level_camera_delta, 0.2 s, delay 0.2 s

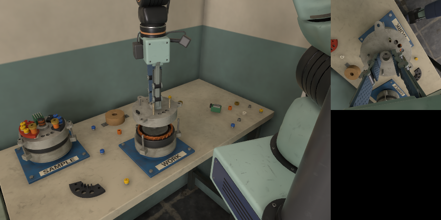R -30 329 605, 0 100 0, 29 0 -96, 29. Base. Camera 513, 0 52 86, 100 0 0

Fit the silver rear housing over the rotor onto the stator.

R499514499499501501471 B500500500
